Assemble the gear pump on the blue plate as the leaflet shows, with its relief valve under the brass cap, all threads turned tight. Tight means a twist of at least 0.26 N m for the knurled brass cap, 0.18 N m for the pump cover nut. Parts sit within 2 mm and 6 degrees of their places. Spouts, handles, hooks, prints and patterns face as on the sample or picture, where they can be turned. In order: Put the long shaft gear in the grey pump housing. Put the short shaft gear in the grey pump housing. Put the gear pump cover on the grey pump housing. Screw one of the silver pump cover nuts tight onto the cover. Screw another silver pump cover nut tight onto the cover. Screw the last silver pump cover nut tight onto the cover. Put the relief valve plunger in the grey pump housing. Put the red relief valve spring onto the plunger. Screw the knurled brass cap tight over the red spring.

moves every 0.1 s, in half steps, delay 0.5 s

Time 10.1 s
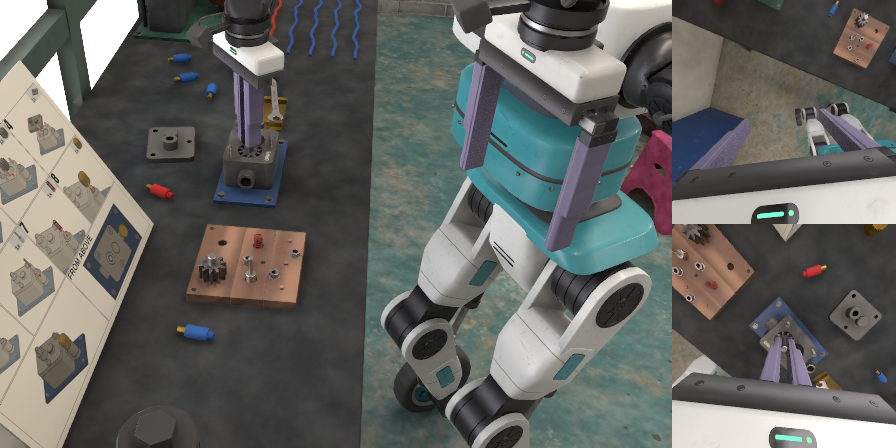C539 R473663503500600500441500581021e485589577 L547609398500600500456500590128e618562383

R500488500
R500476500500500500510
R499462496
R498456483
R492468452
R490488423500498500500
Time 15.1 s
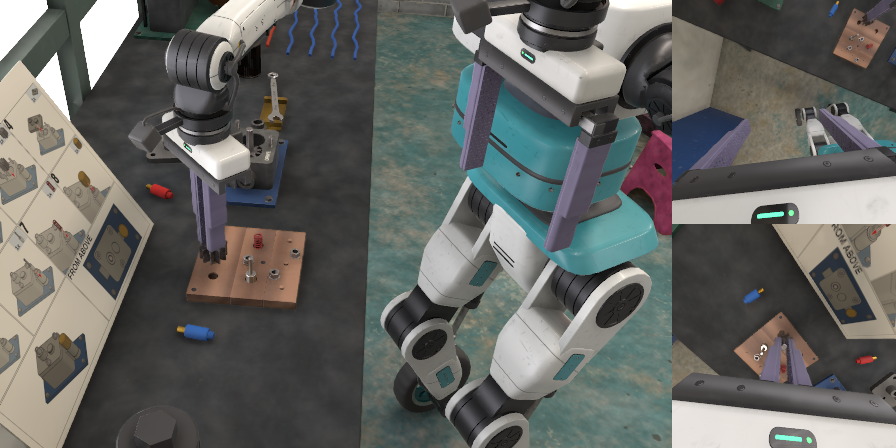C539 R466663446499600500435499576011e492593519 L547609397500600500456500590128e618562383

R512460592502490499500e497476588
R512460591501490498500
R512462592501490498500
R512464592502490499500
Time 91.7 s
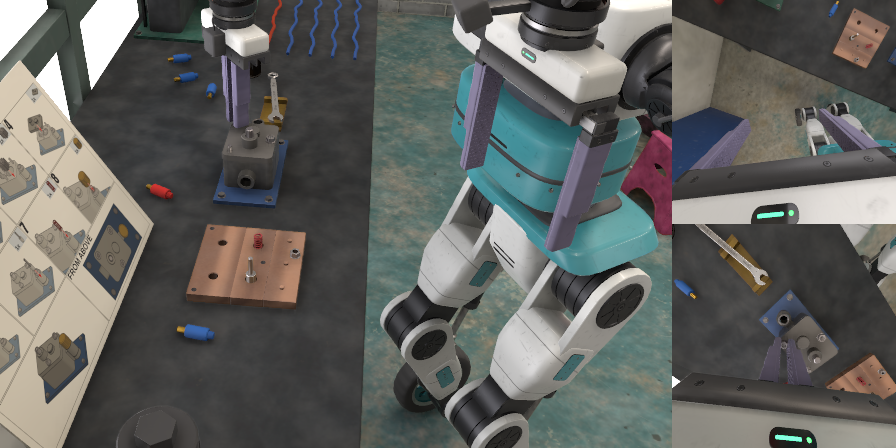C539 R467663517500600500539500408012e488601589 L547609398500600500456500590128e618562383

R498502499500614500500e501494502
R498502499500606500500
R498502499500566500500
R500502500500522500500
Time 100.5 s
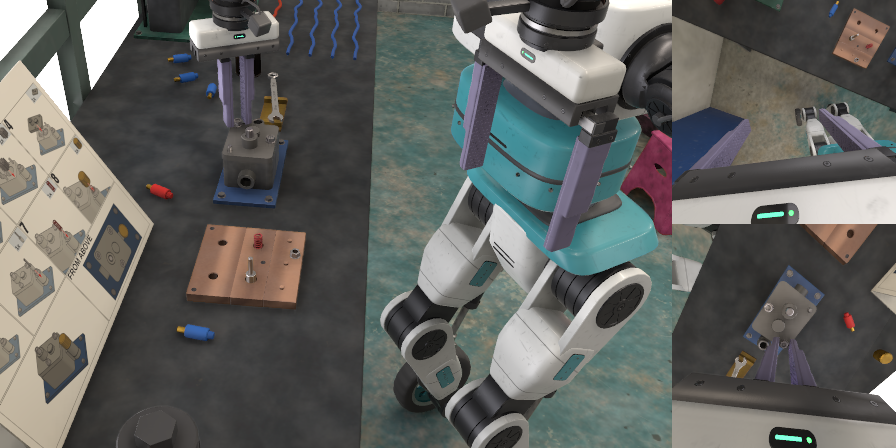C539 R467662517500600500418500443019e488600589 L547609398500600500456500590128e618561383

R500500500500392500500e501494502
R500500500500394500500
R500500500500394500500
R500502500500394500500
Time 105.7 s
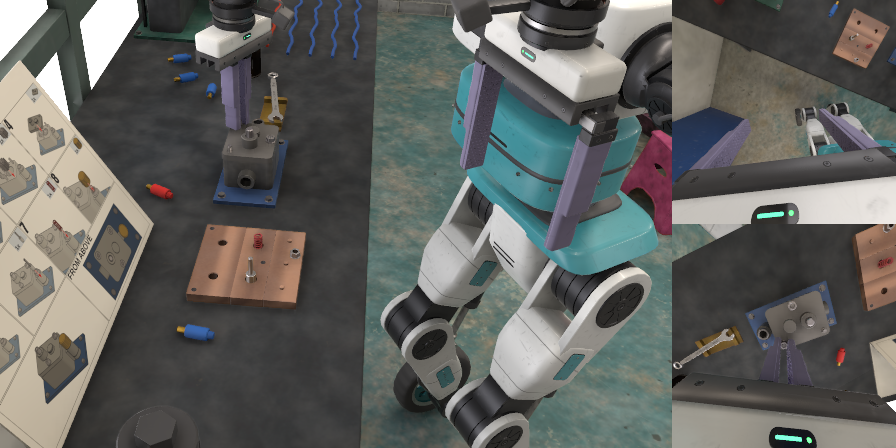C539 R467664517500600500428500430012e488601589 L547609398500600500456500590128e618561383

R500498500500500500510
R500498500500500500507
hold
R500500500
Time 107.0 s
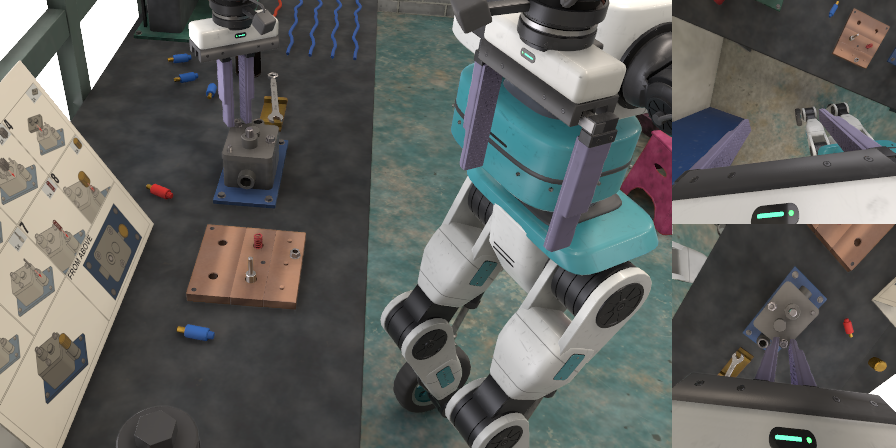C539 R467662517500600500424500435019e488602589 L547609398500600500456500590128e618561383

R500500500499394502500
R500500500500394500500
R500500500500394500500e500498500
R500500500500394500500
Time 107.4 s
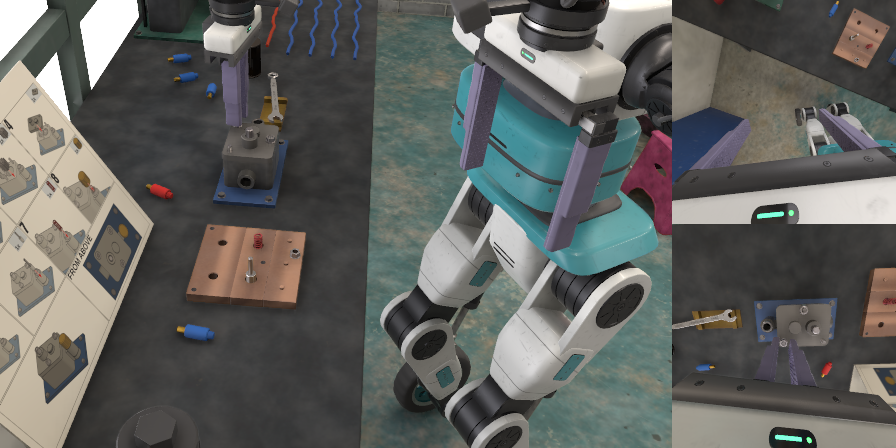C539 R467662517500600500496500400019e488601589 L547609398500600500456500590128e618561383

R500500500500394500500
R500502500500394500500
R500500500500392500500
R500500500500392500500e501494498
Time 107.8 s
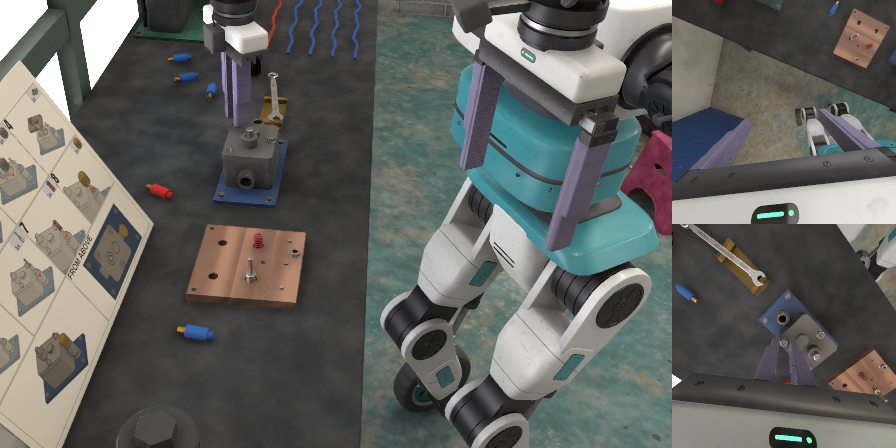C539 R467662517500600500570500429019e488602589 L547609398500600500456500590128e618561383

R500500500500394500500
R500498500500394500500
R500500500500394500500
R500502500500394500500
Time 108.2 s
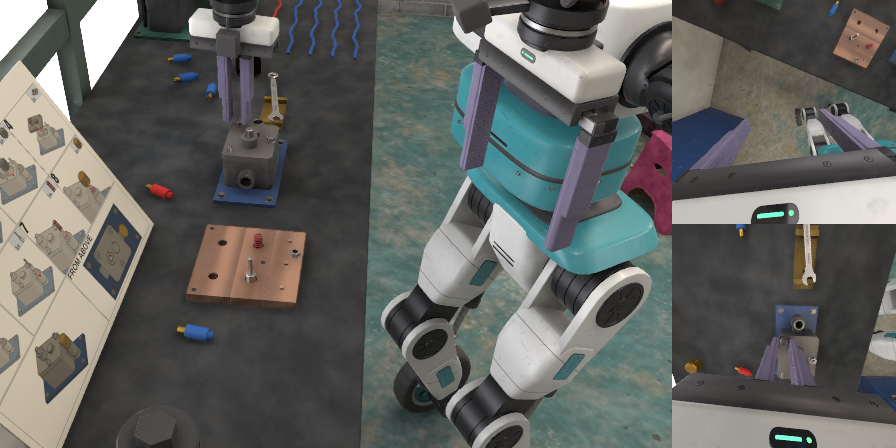C539 R467662517500600500600500502019e488603589 L547609398500600500456500590128e618561383

R500500500502392501500
R500500500502392501500
R500500500500394500500e500498500
R500502500500396500500
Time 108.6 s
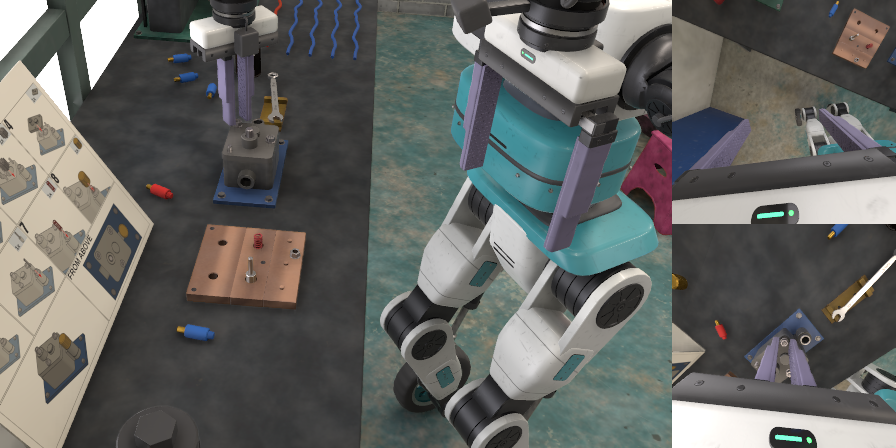C539 R467662517500600500566500575019e488602589 L547609398500600500456500590128e618561383

R500508500500404500500
R500514500500418500481
R500510500500452500500
hold
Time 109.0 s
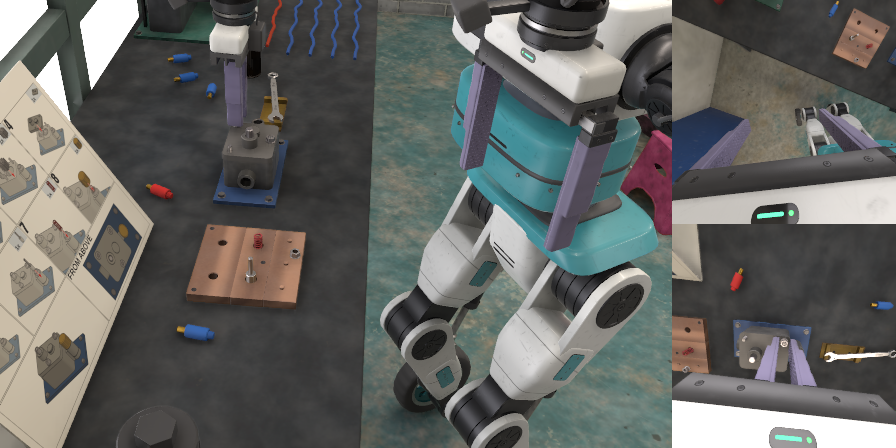C539 R467662517500600500490500600019e488603589 L547609398500600500456500590128e618561383

hold
hold
hold
R500500500500508500500
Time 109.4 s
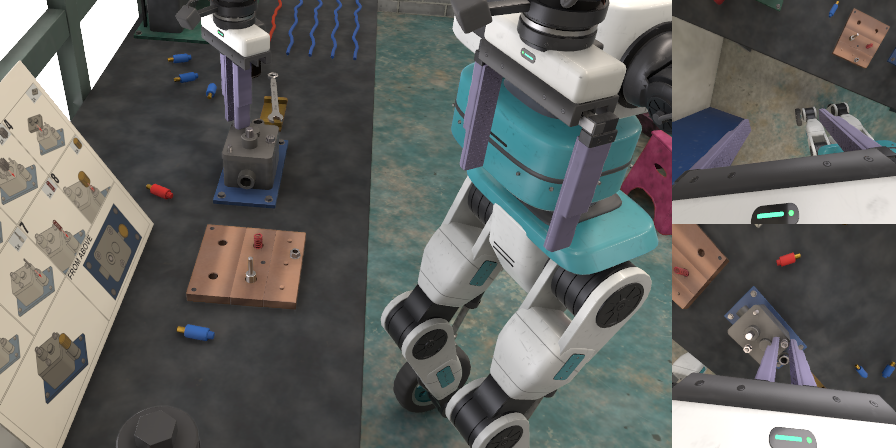C539 R467664517500600500431500573019e488604589 L547609398500600500456500590128e618561383

R500500500500548500500
R500500500500592500500e498494499
R500500500500610500500
R500500500500612500500
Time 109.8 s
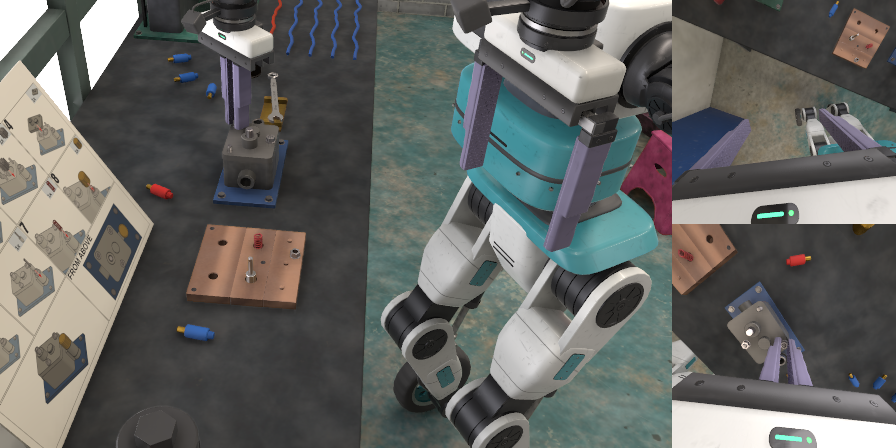C539 R467664517500600500430500571012e488604589 L547609398500600500456500590128e618561383

R501500498500614500500
R501500498500614500500e500496500 Le499500502
R501500498500614500500
R501500498500614500500
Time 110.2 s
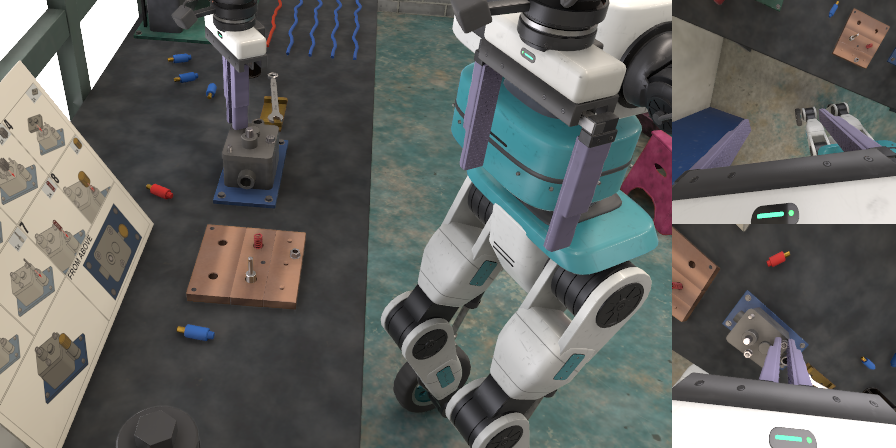C539 R467664517500600500470500595012e488603589 L547609398500600500456500590128e618561383

R501500498500614500500
R501500498500614500500
R501500498500614500500e499496502
R501500498500612500500 Le497508495
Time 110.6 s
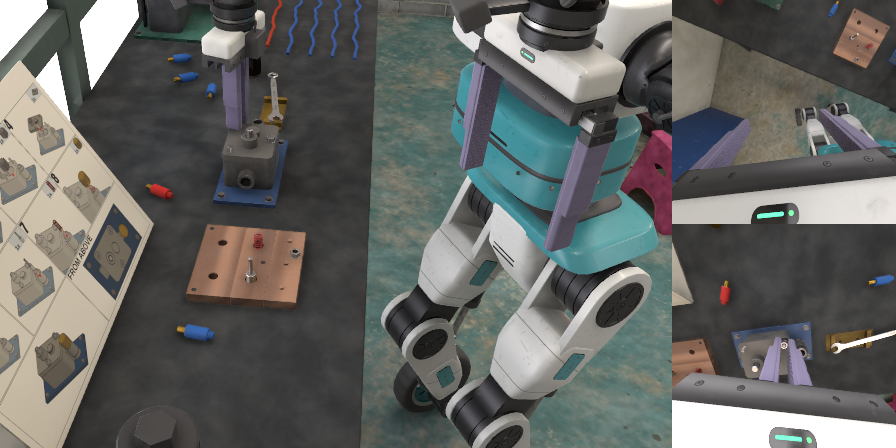C539 R467664517500600500553500585012e488603589 L547609398500600500456500590128e618561383

R501500498499612502500
R501500498499614502500e502494501
R501500498500614500500
R499500498500614500500
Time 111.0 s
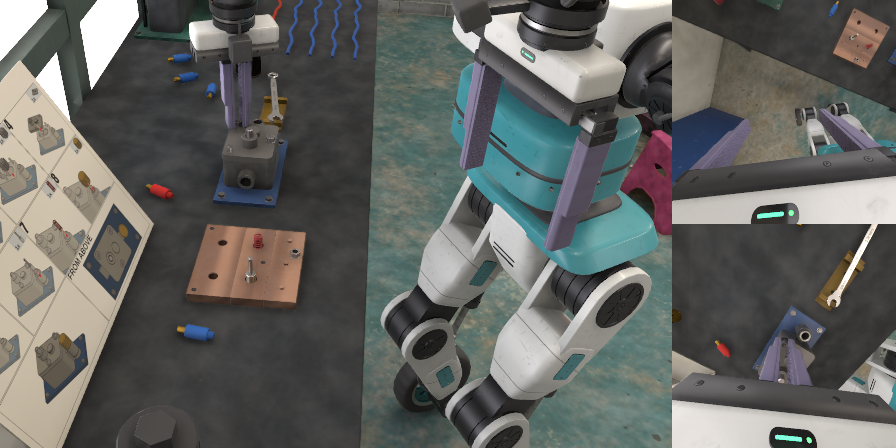C539 R467664517500600500599500513012e488603589 L547609398500600500456500590128e619561383

R499500498500614500500
R499500498500614500500
R498500499500614500500
R498500499500614500500e501494502
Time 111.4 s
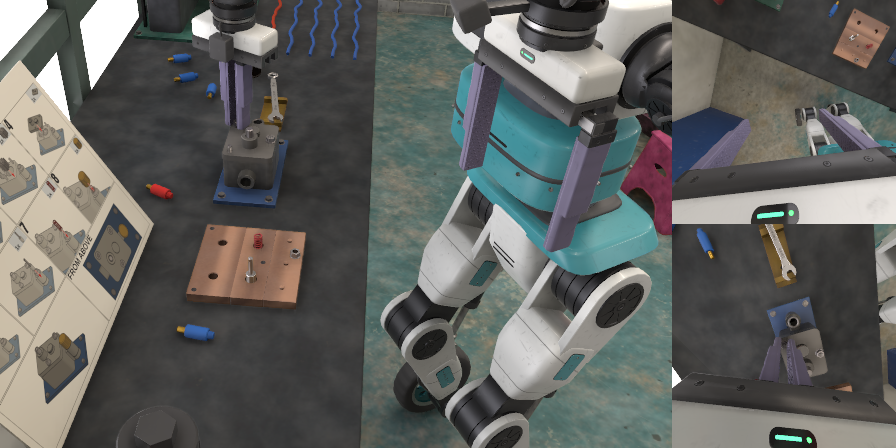C539 R467664517500600500574500433012e488602589 L547609398500600500456500590128e618562383

R498500499500614500500
R498500499500614500500
R500500500500614500500
R500500500500606500500
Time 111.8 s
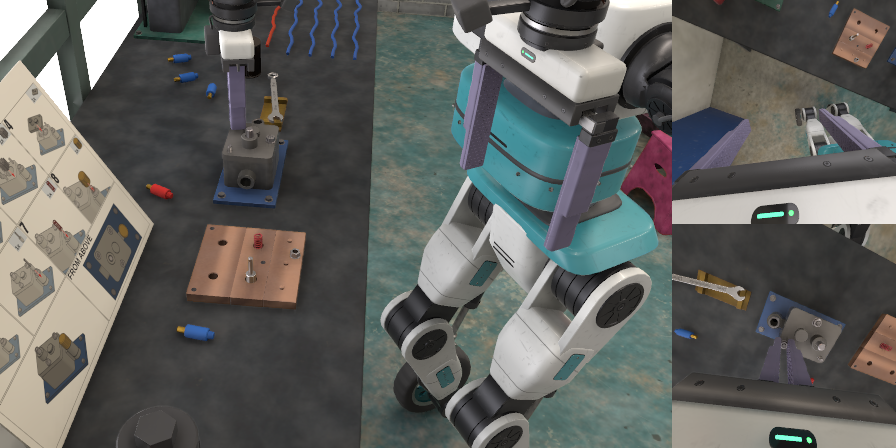C539 R467664517500600500496500400012e488603589 L547609398500600500456500590128e618562383

R500500500500566500500
hold
R500500500500504500500
hold
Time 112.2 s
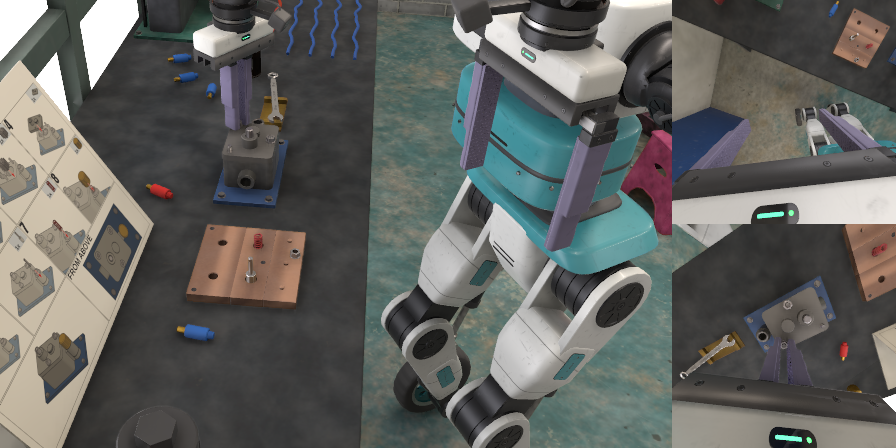C539 R467664517500600500421500438012e488602589 L547609398500600500456500590128e618562383

hold
R500500500500500500510
R500500500500500500507
hold
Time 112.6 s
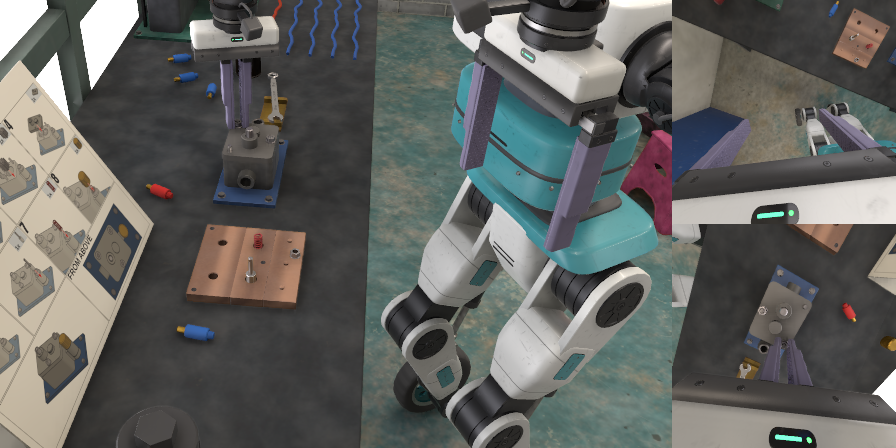C539 R467664517500600500403500474012e488603589 L547609398500600500456500590128e618562383

hold
R500498500500492500500
R500490500500452500500
R500484500500412500500e499490498 Le499500502
R500490500500394500500e500490500
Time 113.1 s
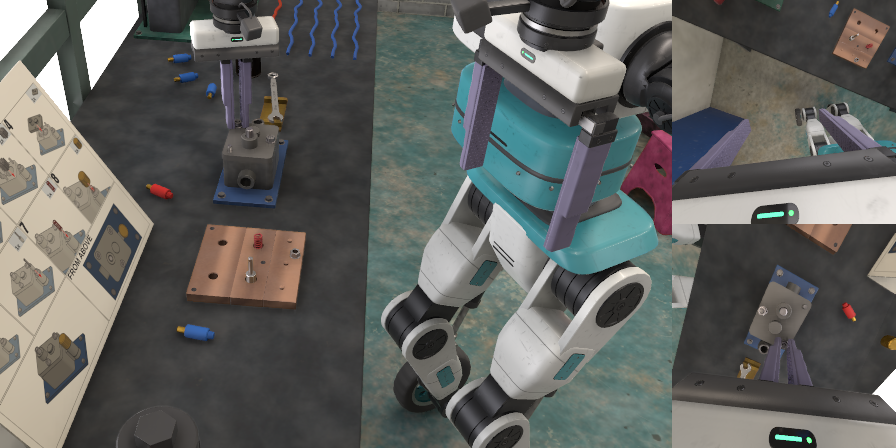C539 R467664517500600500403500475021e488603589 L547609398500600500456500590128e618562383

R500496500500388500500
R500500500500386500500
R500500500500386500500
R500500500499388502500
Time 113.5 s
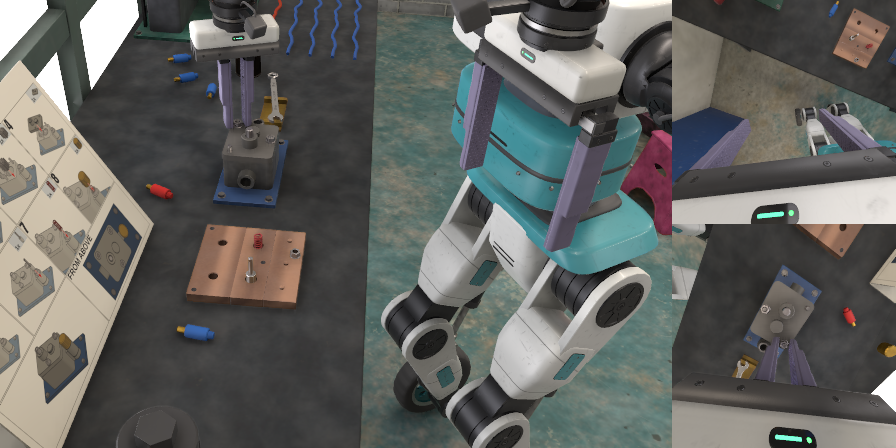C539 R467663517500600500413500451019e488602589 L547609398500600500456500590128e618562383

R500500500499388502500
R500500500500388500500
R500500500500388500500e501496498
R500500500500388500500
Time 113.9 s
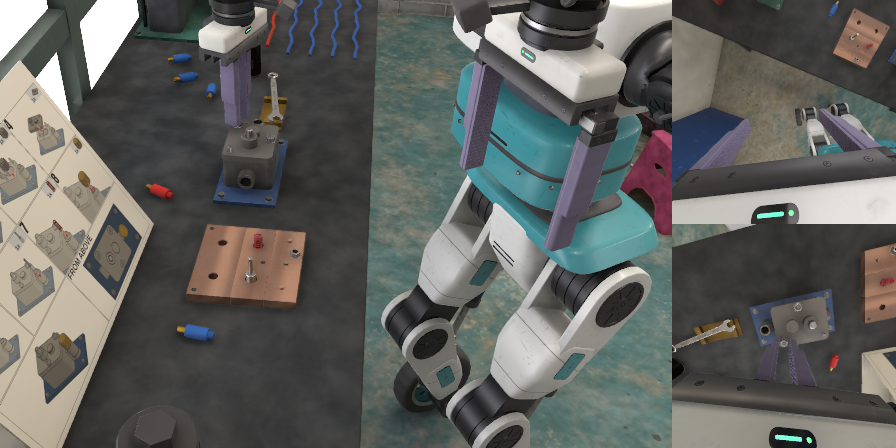C539 R467662517500600500479500402019e488602589 L547609398500600500456500590128e618561383

R500500500500386500500
R500500500500386500500
R500500500500388500500
R500500500500388500500
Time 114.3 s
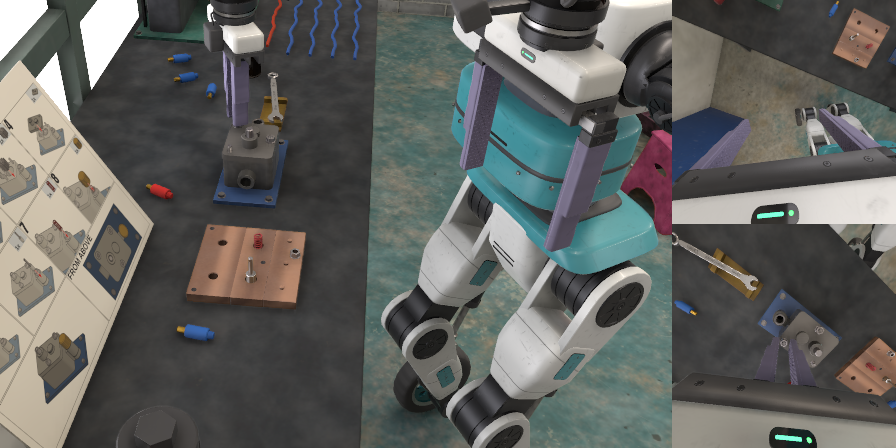C539 R467662517500600500561500420019e488602589 L547609398500600500456500590128e618562383

R500500500500388500500e500496500 Le499500502
R500500500500388500500
R500502500500390500500
R500510500500400500500
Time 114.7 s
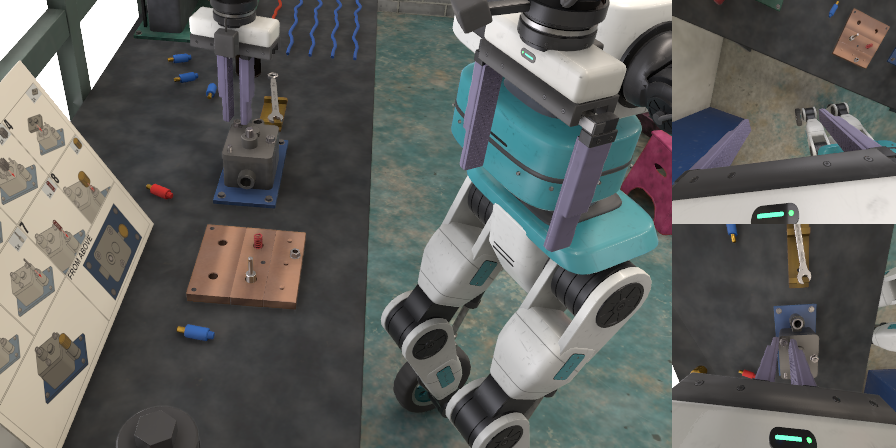C539 R467662517500600500600500495019e488603589 L547609398500600500456500590128e618562383

R500516500502418501481
R500510500502452501500
R500504500500484500500
hold
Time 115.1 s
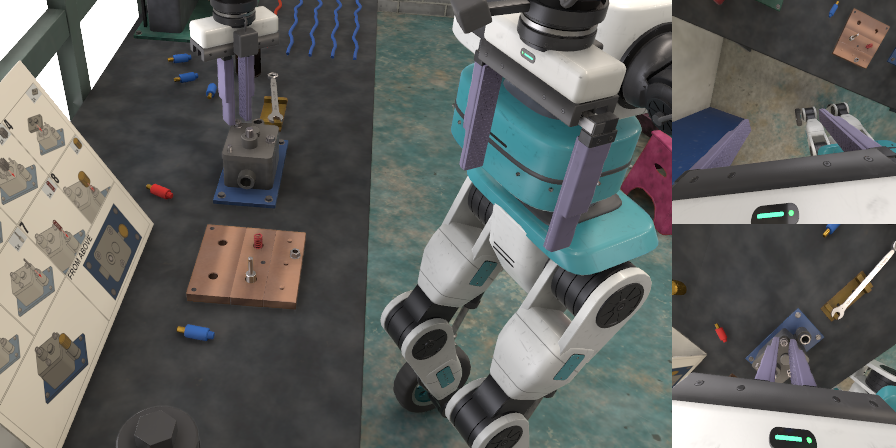C539 R467662517500600500569500572019e488603589 L547609398500600500456500590128e618562383

R500500500500500500500
hold
R498500499500508500500
R498500499500544500500
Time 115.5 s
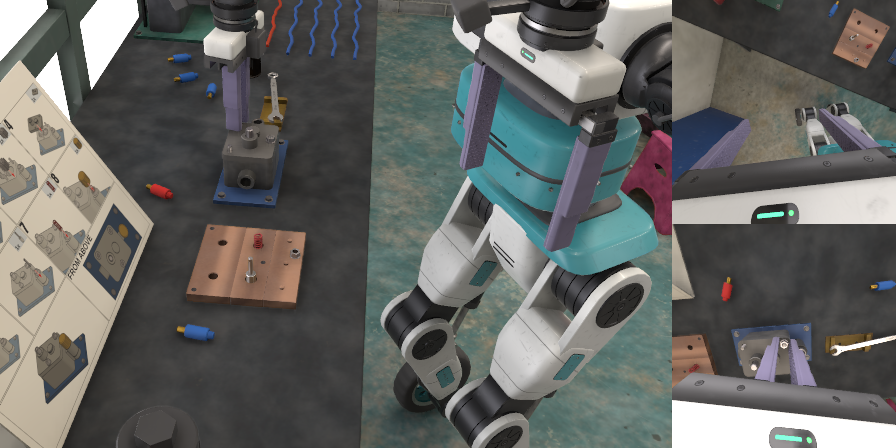C539 R467664517500600500526500597019e488604589 L547609398500600500456500590128e618562383

R498500499500582500500e498496499
R500500500500598500500
R500500500500602500500
R500500500500602500500
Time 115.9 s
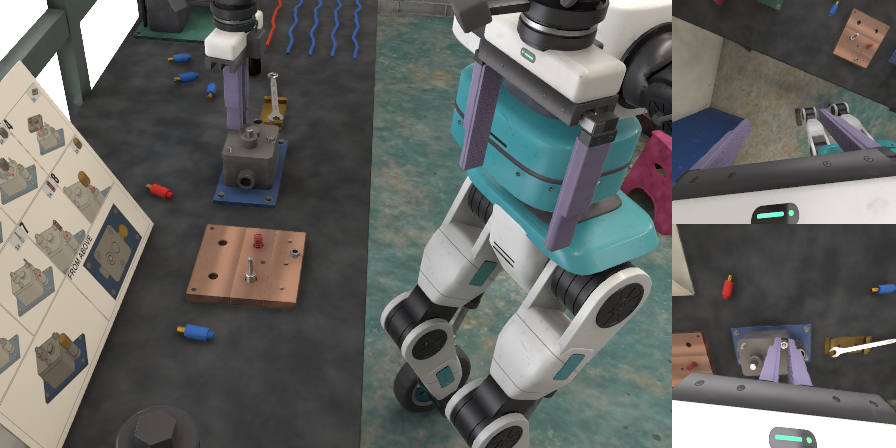C539 R467664517500600500527500596012e488604589 L547609398500600500456500590128e618562383

R500500500500604500500e498496499
R500500500500604500500
R500500500500602500500
R500500500500602500500
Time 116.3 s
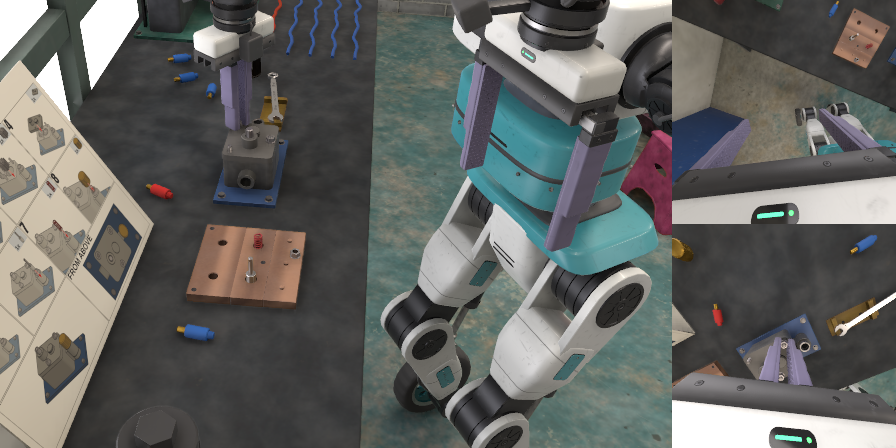C539 R467664517500600500577500564012e488604589 L547609398500600500456500590128e618562383

R500500500500602500500
R500500500500602500500e499494502
R500500500500602500500
R500500500500602500500
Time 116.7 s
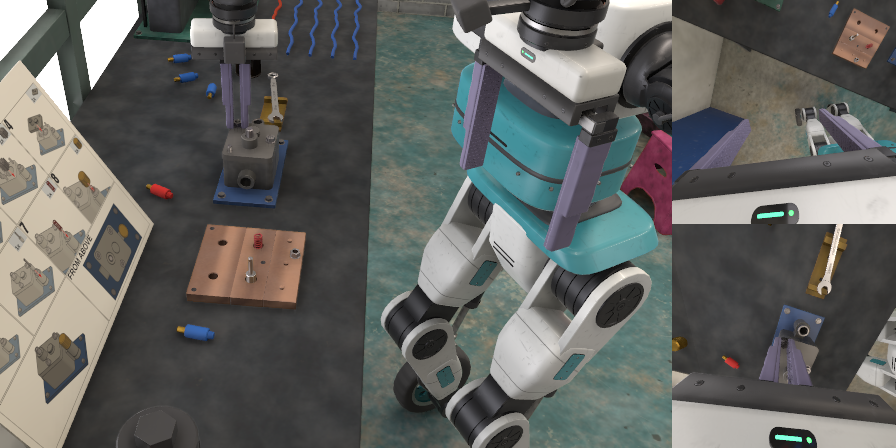C539 R467664517500600500599500490012e488604589 L547609398500600500456500590128e618561383

R500500500500598500500
R500500500500580500500
R500500500500558500500
R500500500500550500500
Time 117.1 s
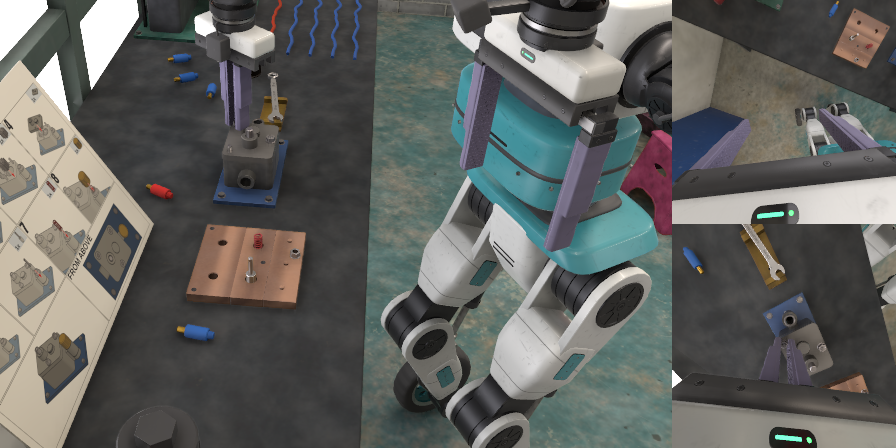C539 R467664517500600500563500423012e488603589 L547609398500600500456500590128e618561383

R501500498500546500500
R501500498500530500500
hold
hold
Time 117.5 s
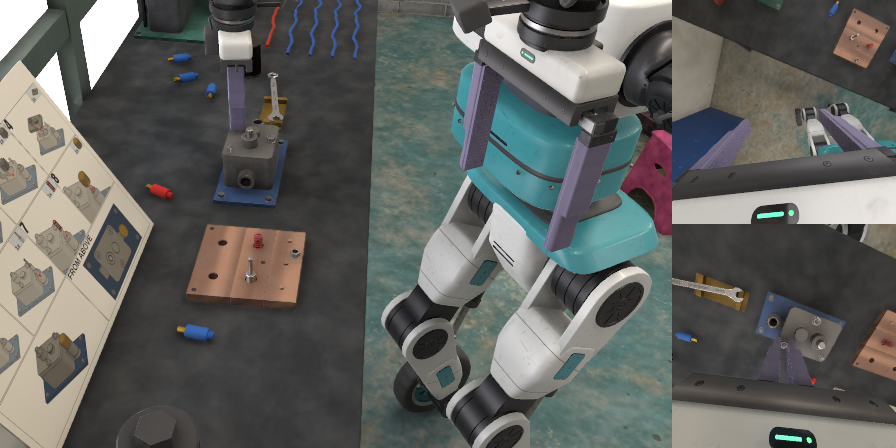C539 R467664517500600500504500400012e488604589 L547609398500600500456500590128e618561383

R501500498500502500510
R501500498500502500504
hold
hold
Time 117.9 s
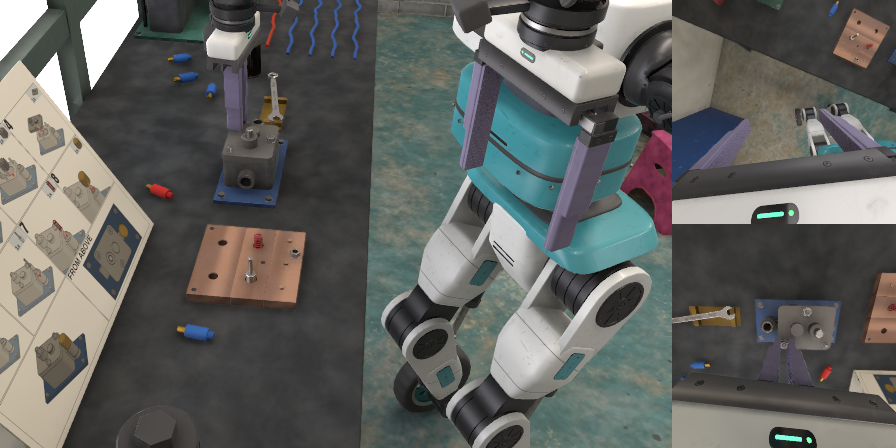C539 R467664517500600500479500402013e488604589 L547609398500600500456500590128e618561383

hold
R499500502
hold
hold
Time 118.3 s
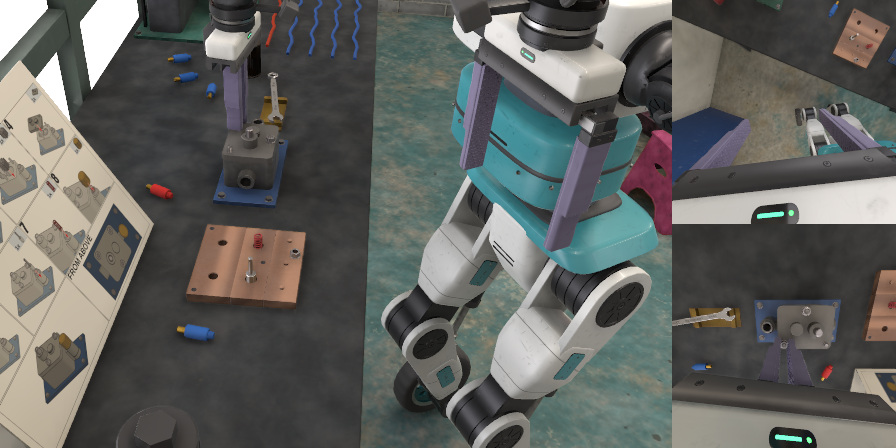C539 R467664517500600500478500402023e488604589 L547609398500600500456500590128e618561383

hold
R500486500
R501470498500496500510e501482498
R506452487500474500500
